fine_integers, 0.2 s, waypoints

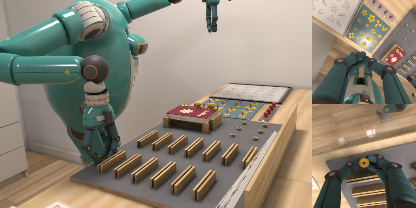R 65 -526 29, -1 0 -100, 67 74 -1, 18, tips 0 -19 146, 12 17 147, -12 15 147. L 468 -18 336, 0 0 -100, -1 -100 0, 0, tips 0 5 144, 12 -4 147, -12 -4 147. Base. Camera 208 -1293 375, 1 97 -26, 100 -2 -5
6502,-52559,2941,-11294,-29189,62,1790,0,-1920,14604,1152,1706,14678,-1152,1453,14686,46800,-1760,33607,-31389,232,-74,0,0,469,14422,1152,-357,14659,-1151,-350,14678,0,0,0

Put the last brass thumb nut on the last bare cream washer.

6502,-52559,3041,-11294,-29186,63,110,0,-1108,14306,1151,1235,14493,-1151,1353,14586,46813,-1774,33587,-31388,233,-75,0,0,343,14367,1152,-72,14539,-1151,-72,14566,-2,-3,0
